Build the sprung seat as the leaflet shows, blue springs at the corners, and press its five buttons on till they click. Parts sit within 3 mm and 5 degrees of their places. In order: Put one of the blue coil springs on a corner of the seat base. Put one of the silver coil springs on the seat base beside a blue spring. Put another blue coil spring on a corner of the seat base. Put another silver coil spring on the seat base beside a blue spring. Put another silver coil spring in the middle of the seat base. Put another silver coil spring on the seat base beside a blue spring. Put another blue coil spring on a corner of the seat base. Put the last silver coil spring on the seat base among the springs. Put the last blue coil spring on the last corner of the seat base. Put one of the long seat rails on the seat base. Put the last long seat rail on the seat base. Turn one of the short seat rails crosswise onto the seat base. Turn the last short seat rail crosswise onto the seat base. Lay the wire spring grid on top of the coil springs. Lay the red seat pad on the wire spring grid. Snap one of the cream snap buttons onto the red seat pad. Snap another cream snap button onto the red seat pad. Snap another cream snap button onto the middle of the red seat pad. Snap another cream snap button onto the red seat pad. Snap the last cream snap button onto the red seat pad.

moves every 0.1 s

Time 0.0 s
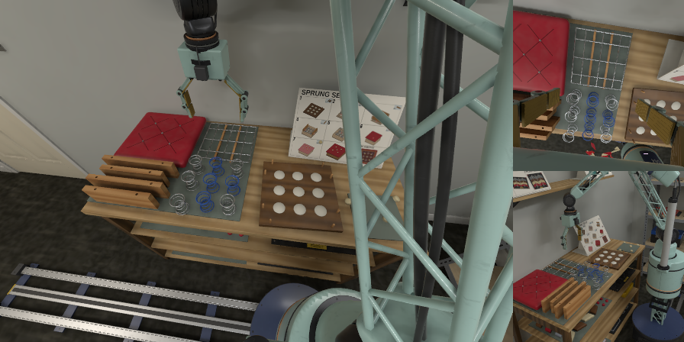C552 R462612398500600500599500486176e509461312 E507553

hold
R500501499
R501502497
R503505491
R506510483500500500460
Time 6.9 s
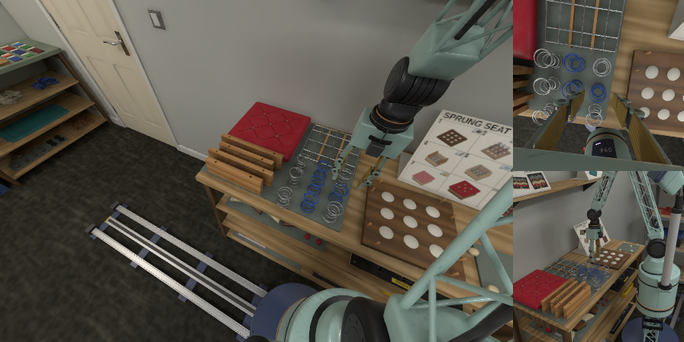C552 R578636347498600501589502454071e565447293 E507553

R525500490499503498500 B506515513
R525500490499503499500 B505515513
R524500489500503499500 B505515513
R523500489500503498500 B506514513
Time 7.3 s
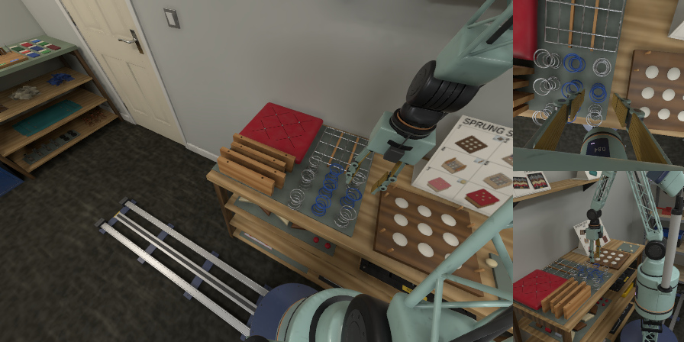C552 R590636341499600501586502449071e572447290 E507553

R522500489 B506514513
R522500489499502499500 B505514512
R521500489499503499500 B506513512
R521500489 B506512512
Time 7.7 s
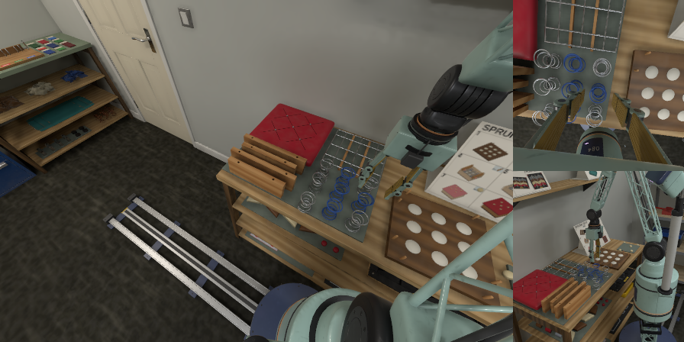C552 R599636336499600501584501446071e576447288 E507553

R520500489499502499500 B505513512
R519499488500503499500 B505513511
R519500489 B506512511
R518500489499502498500 B506511511
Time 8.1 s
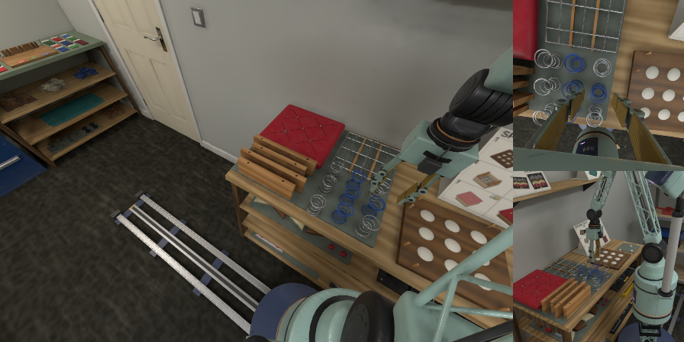C552 R607636332499600501583502444071e580447285 E507553

R517500489499502498500 B505510511
R516500489499502499500 B505510510
R516500489499502499500 B505510509
R515501490499502499500 B505510509
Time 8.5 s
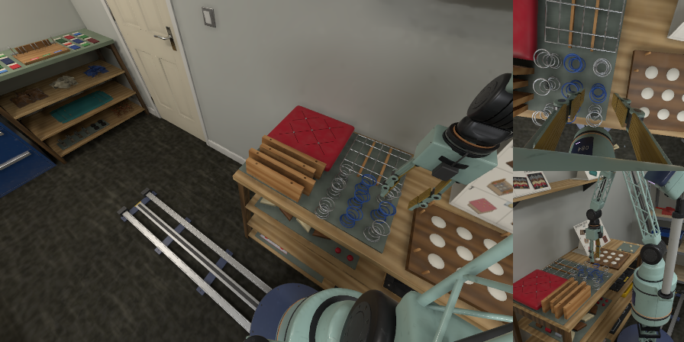C552 R614636327499600500581501441071e584447283 E507553

R514500490499502499500 B505509509
R513500491 B505508509
R512500491500502499500 B504508508
R512500491 B504508508
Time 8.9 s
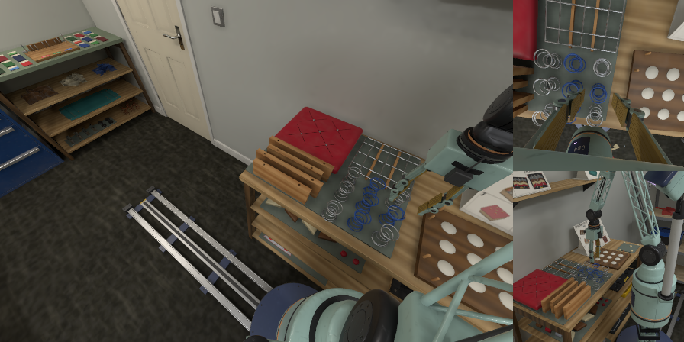C552 R620636323500600501579501439071e586447281 E507553

R511500491 B504507507
R510500493499501500500 B504506507
R509500492499502500500 B504506506
R509500494 B503506506
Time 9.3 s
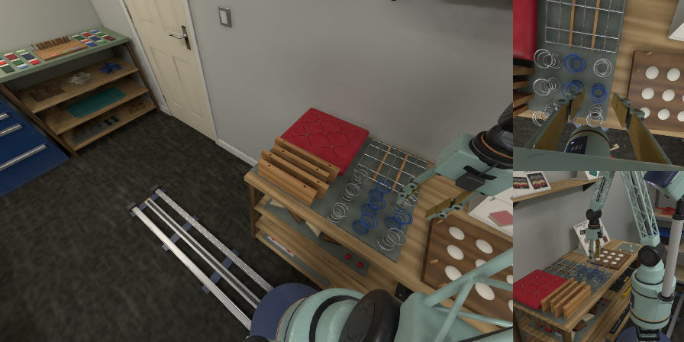C552 R624636319499600500578501438071e589447279 E507553

R508500493499501499500 B503506505
R508500494500501499500 B503505505
R507500495 B502504505
R506500495 B502503504
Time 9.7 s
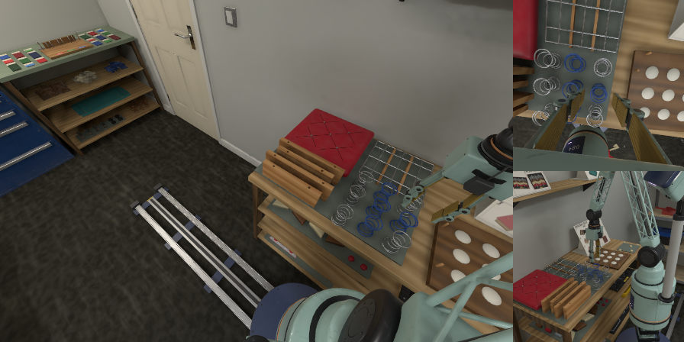C552 R627636317500600501578501437071e590447278 E507553

R505500496499501500500 B502503503
R504500497 B502503503
R503499496500501499500 B501502503
R503501498 B501502502
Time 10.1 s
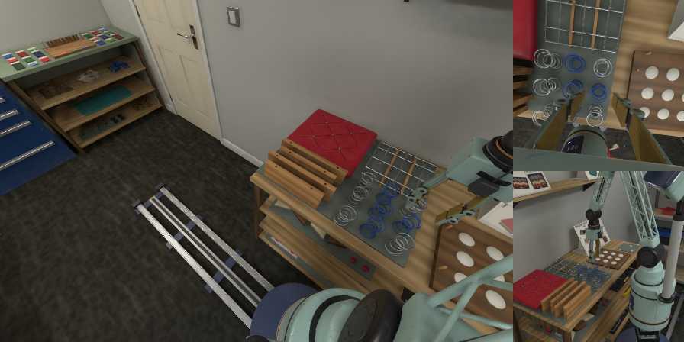C552 R629636315500600500577500436071e591447277 E507553

R502500498
hold
hold
hold
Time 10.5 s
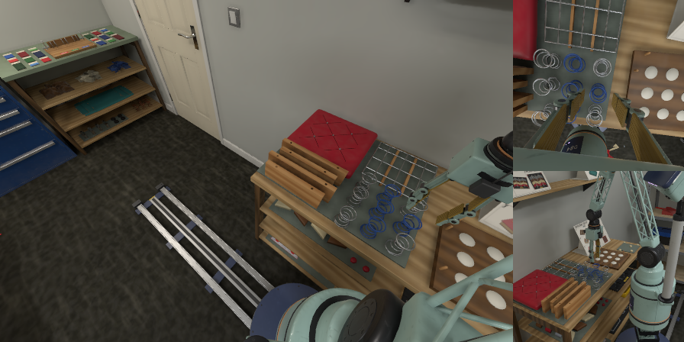C552 R629636315500600500577500436071e591447277 E507553

hold
R500500499
hold
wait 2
E494500
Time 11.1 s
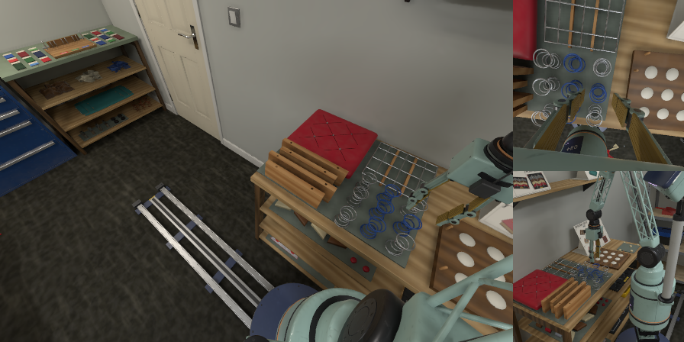C552 R629636315500600500577500436071e591447277 E507553

E475501
E444501
E410502
E381502
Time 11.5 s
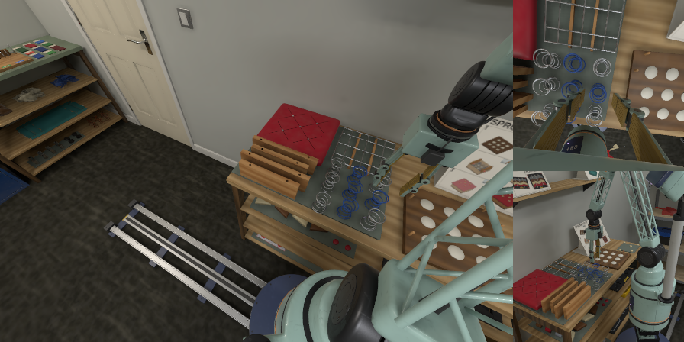C553 R604636345500600500590500457071e577447299 E493553

E361503
E353503
E358503
E375503
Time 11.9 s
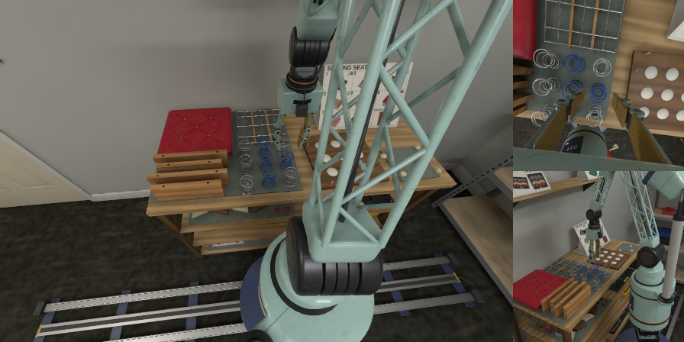C553 R520636387500600500599500516071e524446333 E458554

E403502
E439502
hold
hold
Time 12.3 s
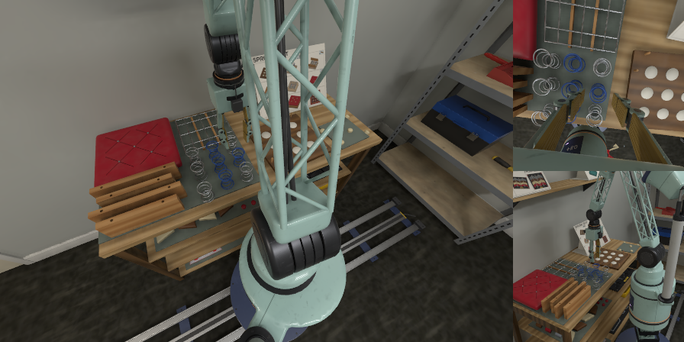C554 R477636388500600500591500542071e496446337 E442554

hold
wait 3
R500501499
R501503499
R501508497
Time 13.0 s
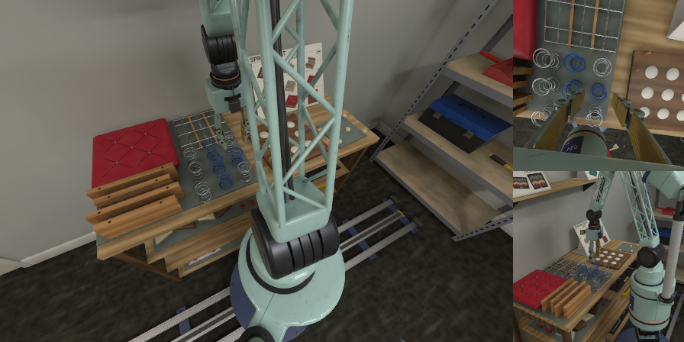C554 R476636387500600500590500543071e495446337 E442554

R502512495
R502512495
R502509497
R500505499
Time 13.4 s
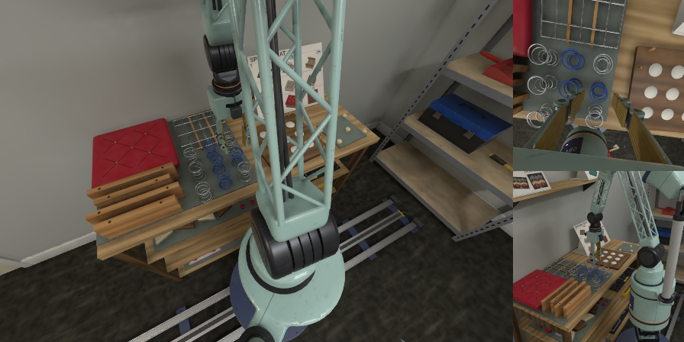C554 R477641386500600500590500543071e493448341 E442554

R500503499
hold
hold
hold
R500501500
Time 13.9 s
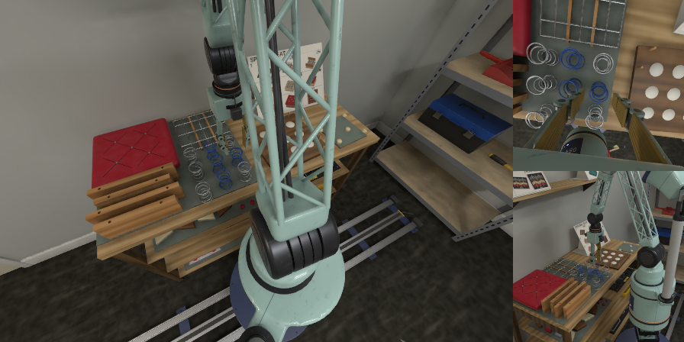C554 R477642385500600500590500543071e493448342 E442554

R500504500
R500510500
R500515500
R500517500499500500500
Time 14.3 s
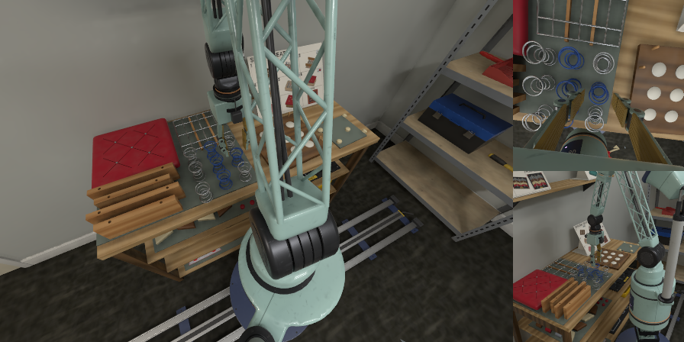C554 R477646385500600500590500543071e491451346 E442554

R500515500
R500511500
R500506500
R500502500
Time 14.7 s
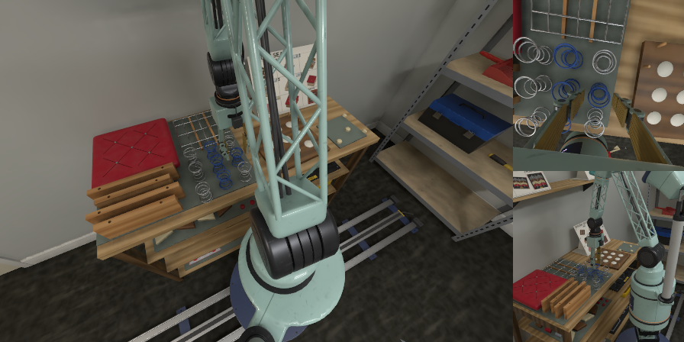C554 R477651385500600499590500543071e489454353 E442554

hold
R500499500501500500470
hold
R500500500500500500500
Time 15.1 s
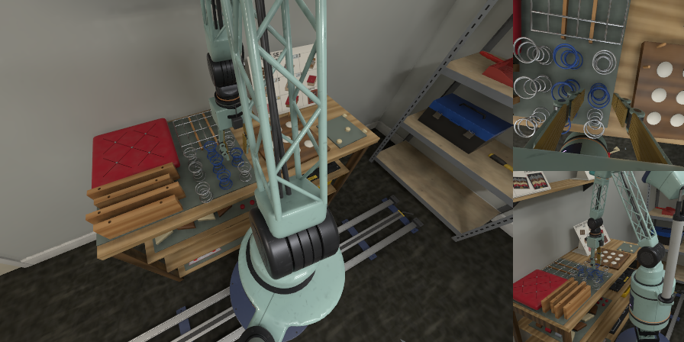C554 R477651385500600500590500543068e489453352 E442554

hold
hold
hold
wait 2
R500498500
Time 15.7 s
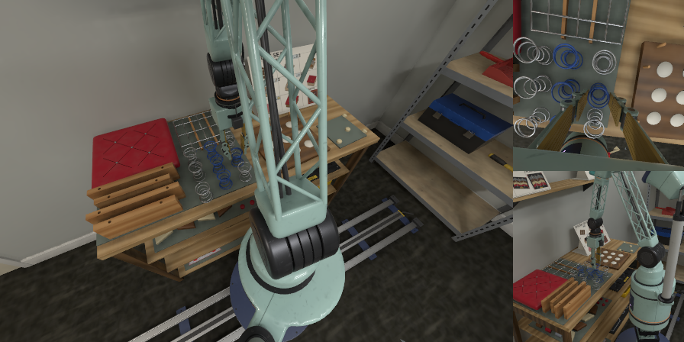C554 R477651385500600500590500543053e489453352 E442554

R500494500
R504487503
R509481508
R518481518
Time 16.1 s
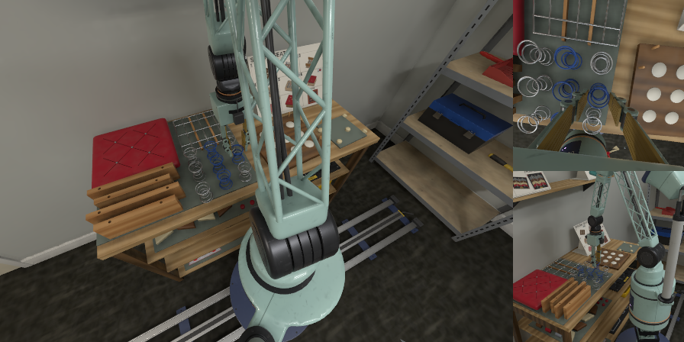C554 R479646387500600500590500543053e493451347 E442554

R527486525
R534492533
R538495535
R540497536
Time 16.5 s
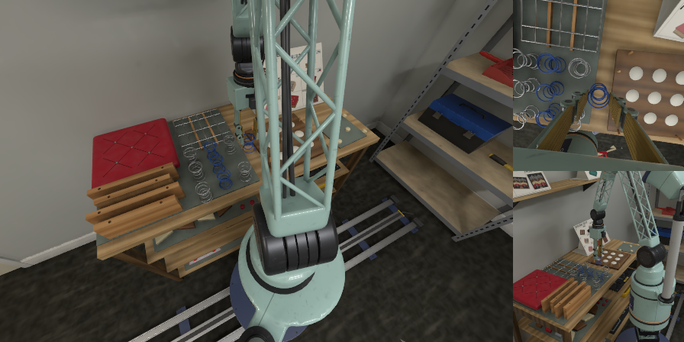C554 R492641399498600499590503543053e503450349 E442554

R540497536
R540497537
R540497537
R540497537
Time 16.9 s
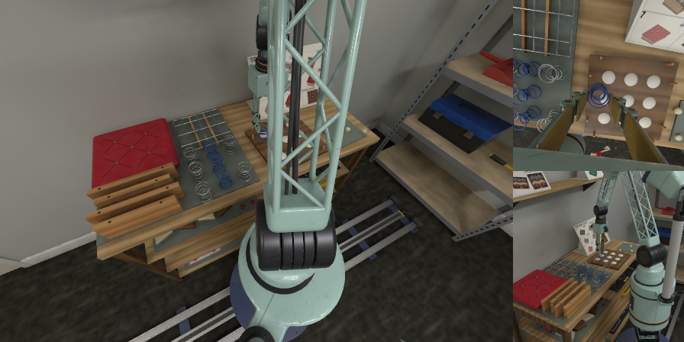C554 R509639415498600499590503543053e513453356 E442554

R539497536
R539497537
R539497537
R539498537
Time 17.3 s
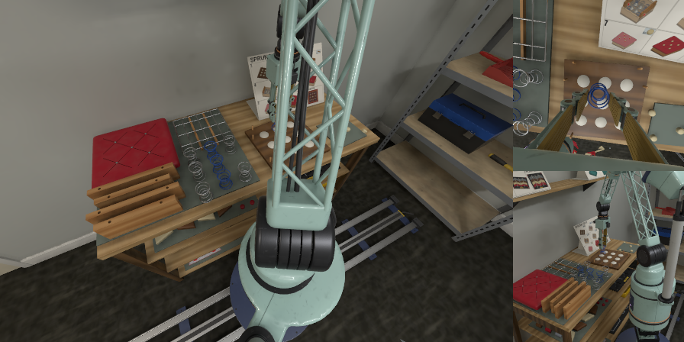C554 R526638430498600499590502543053e522457363 E442554

R538498535
R533501530
R527505525
R517510515
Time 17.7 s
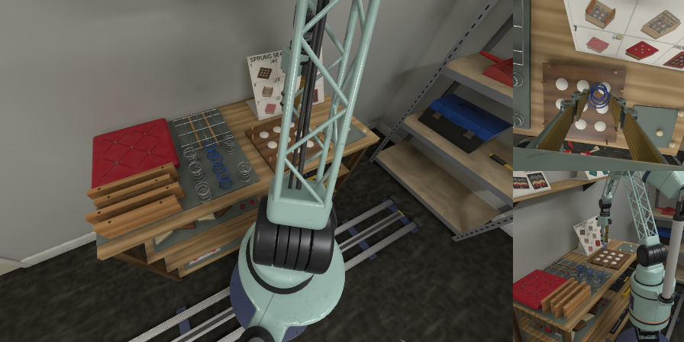C554 R540638443498600499590502543053e529462370 E442554

R508512508
R502509503
R500505501
R500502500
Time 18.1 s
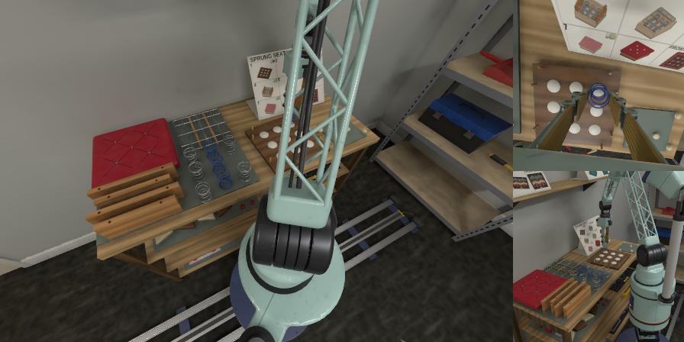C554 R542642445500600500590500543053e530464374 E442554

hold
hold
hold
R500501500
R500502499
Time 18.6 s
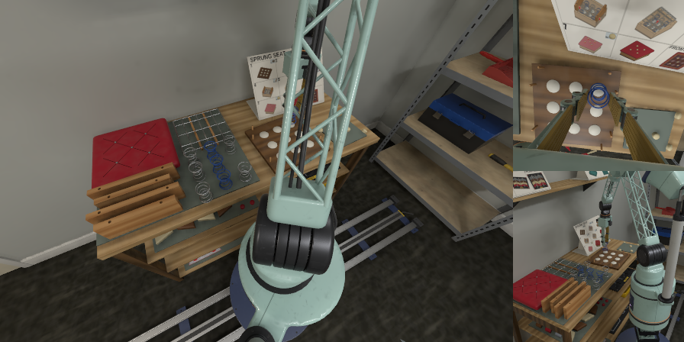C554 R543642445500600500590500543053e530464374 E442554

R500506499
R500509499
R500511500
R500510500
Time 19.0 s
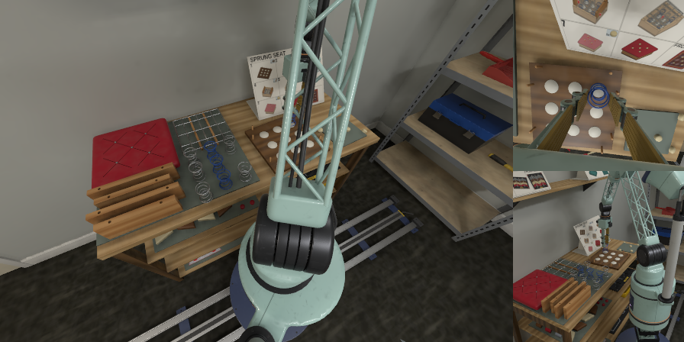C554 R543645445500600500590500543053e531466376 E442554

R500508501
R500504500500500500510
R500501500
hold
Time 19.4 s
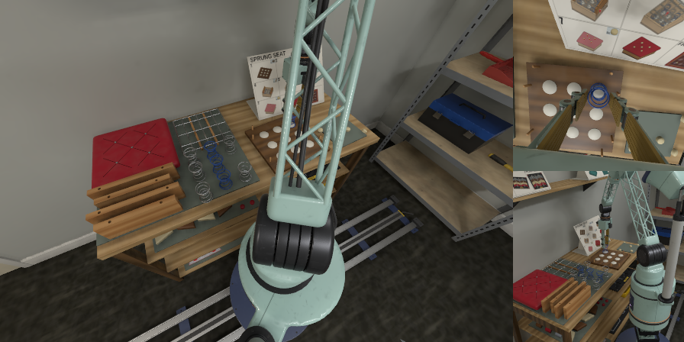C554 R543648445500600500590500543062e531467378 E442554

hold
hold
hold
R500497500
R499492499
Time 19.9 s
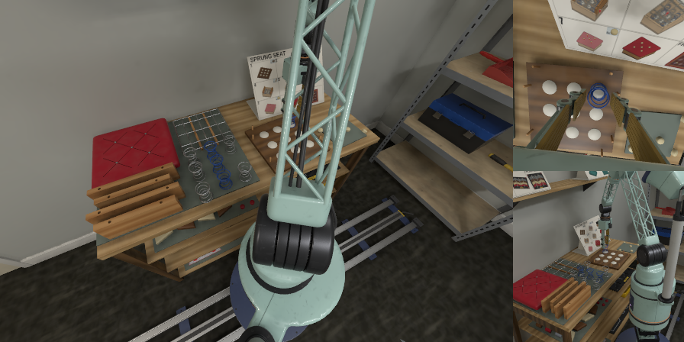C554 R543647445500600500590500543063e531467377 E442554

R496483498
R492476496500500500508
R481477490
R470483483
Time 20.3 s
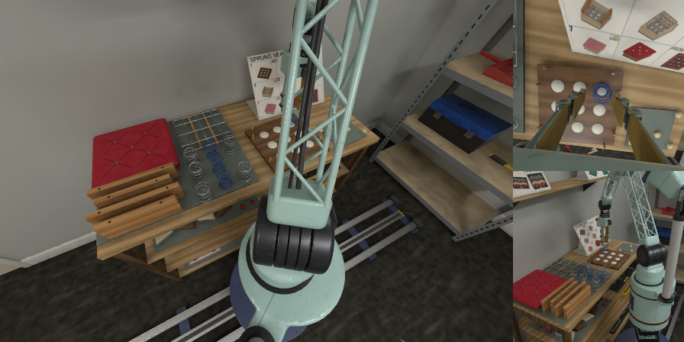C554 R538639443500600500590500543071e527462370 E442554

R459492477
R453498473
R450501472
R450501472
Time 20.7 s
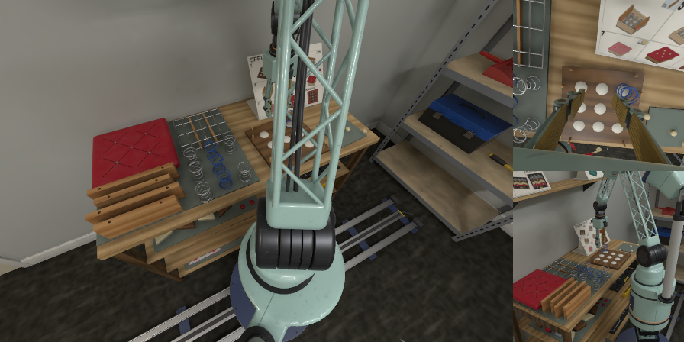C554 R519637432501600501590498543071e516457362 E442554

R450501472
R450501472
R451502472
R450501472
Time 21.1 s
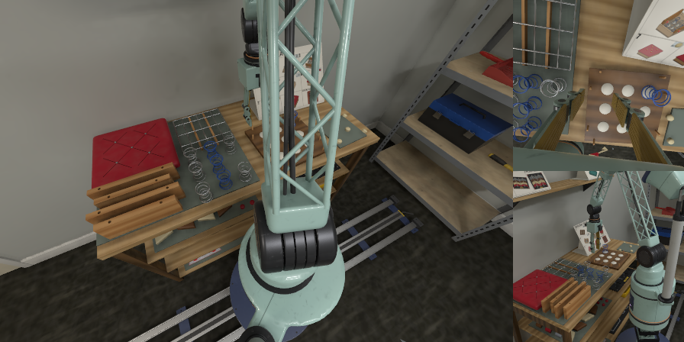C554 R498637421502600501590498543071e505453356 E442554

R450501472
R451502472
R454503474
R460505477
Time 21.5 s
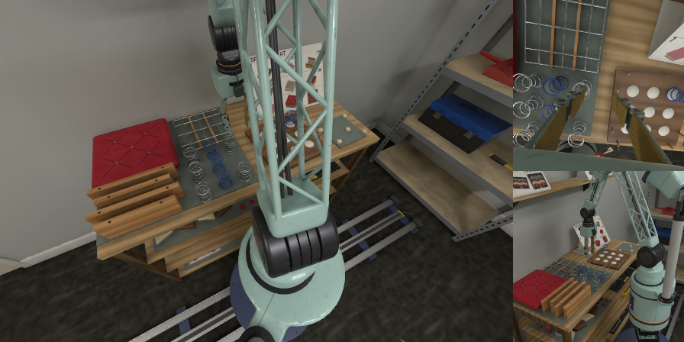C554 R477638409502600501590497543071e493452350 E442554

R471507484
R483509490
R493508496
R498505499
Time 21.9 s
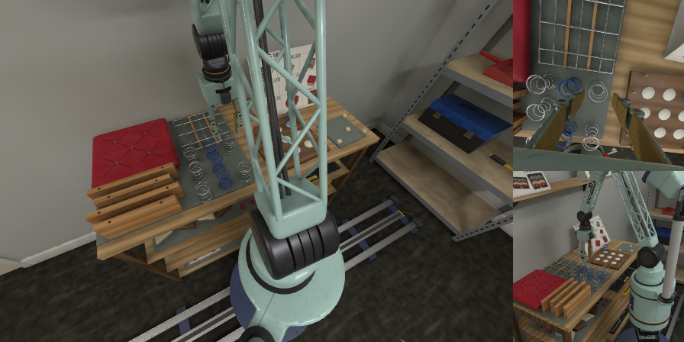C554 R468641404501600501590498543071e488453351 E442554

hold
hold
hold
R499502500
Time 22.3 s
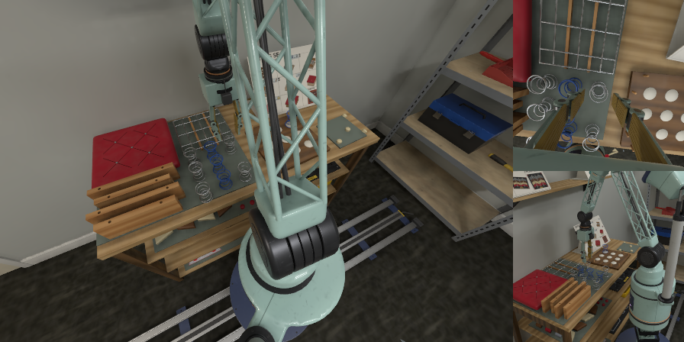C554 R468641404500600500590500543071e488453352 E442554

R499504500
R499509500
R500514500
R499517501
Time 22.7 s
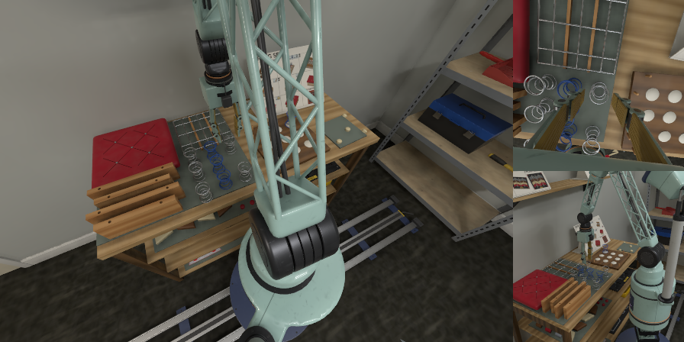C554 R468645404500600500590500543071e487455355 E442554

R500516500
R500511500
R500506500
hold
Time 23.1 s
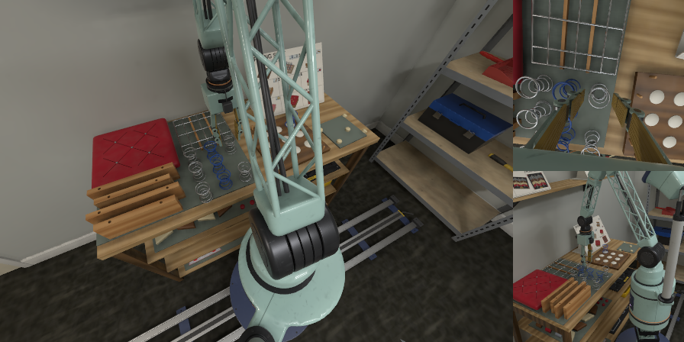C554 R468650405500600500590500543071e485458360 E442554

hold
hold
R500500500500500500470
hold
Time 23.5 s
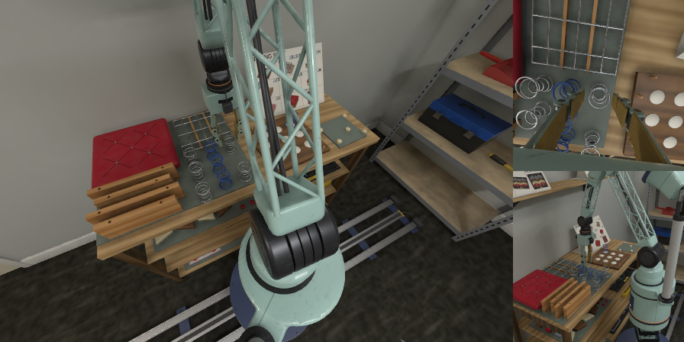C554 R468650405500600500590500543071e485458360 E442554

hold
hold
hold
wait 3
R500497500
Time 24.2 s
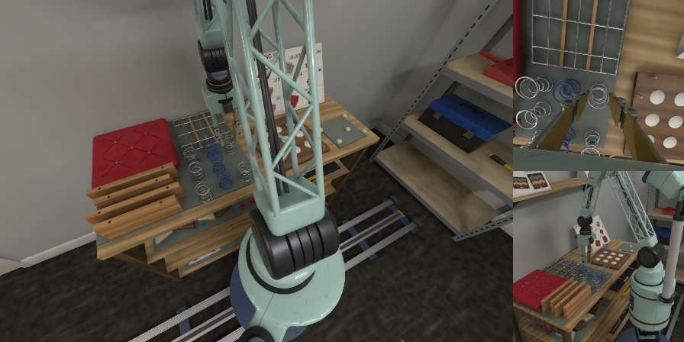C554 R468650405500600500590500543053e485458360 E442554

R500493500
R502483500
R507475502
R518473505
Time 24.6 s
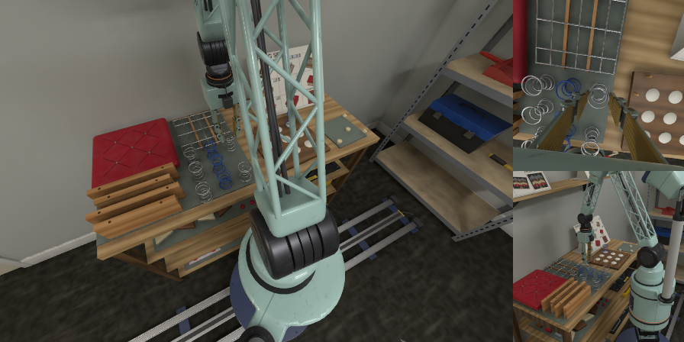C554 R469644405500600500590500543053e488454354 E442554

R529478509
R541487512
R549493514
R553497515
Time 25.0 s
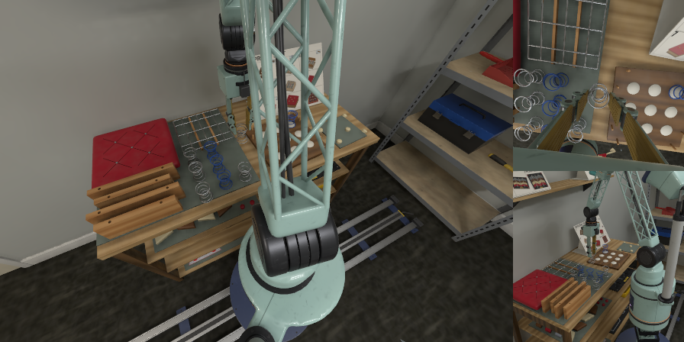C554 R485637409498600499590502543053e500451350 E442554

R553497515
R553498515
R554498515
R554498516
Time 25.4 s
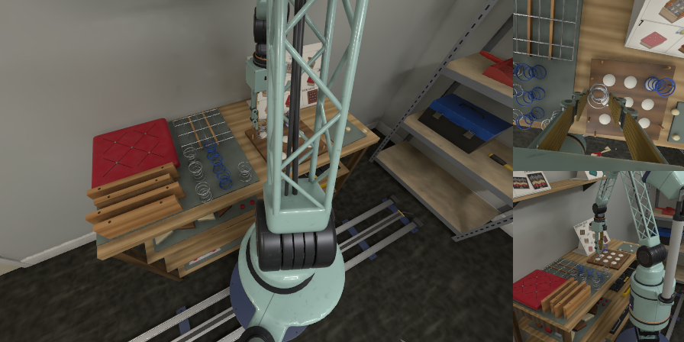C554 R508636416497600499590503543053e512452353 E442554

R554498516
R554498516
R553497515
R553498515
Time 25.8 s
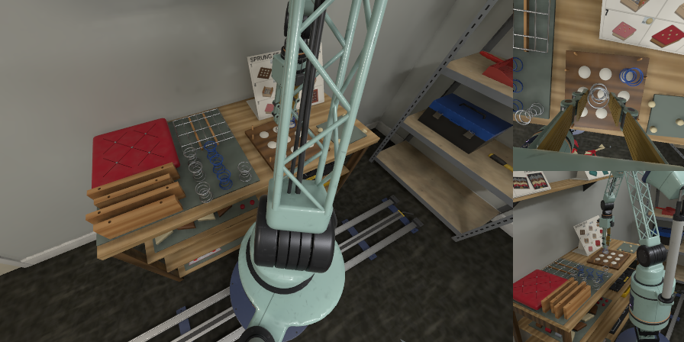C554 R531635422497600499590503543053e524453355 E442554

R551500514
R543505512
R533510510
R519515506501500497500
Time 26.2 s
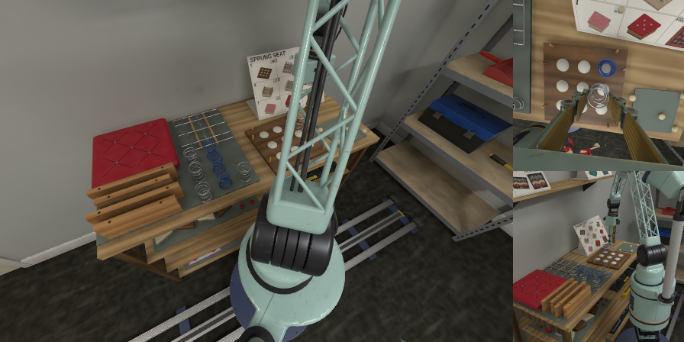C554 R549636427498600499590502543053e534456360 E442554

R509516503
R502511501
R500506500
R499502499
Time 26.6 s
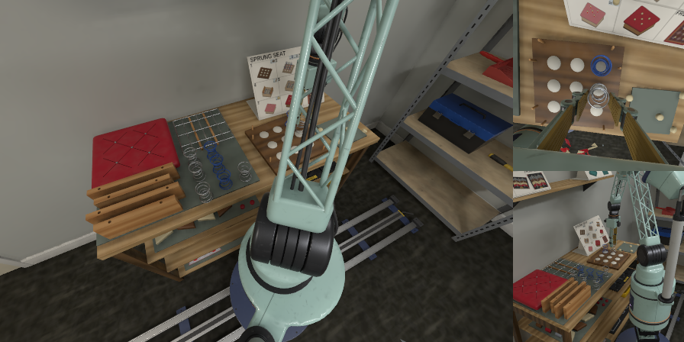C554 R552641428500600500590500543053e535459364 E442554

hold
R500500500
hold
hold
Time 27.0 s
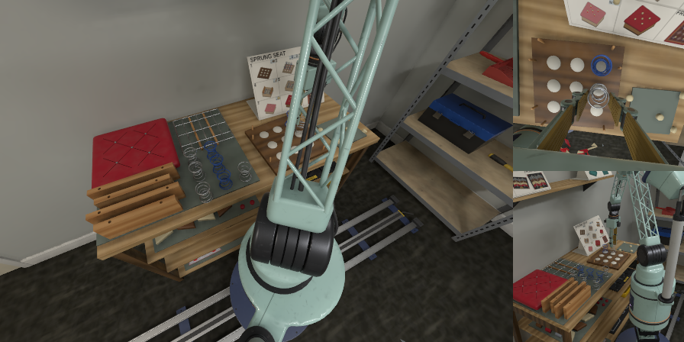C554 R552641428500600500590500543053e535459364 E442554

R500501500
R500503500
R500506500
R500509500
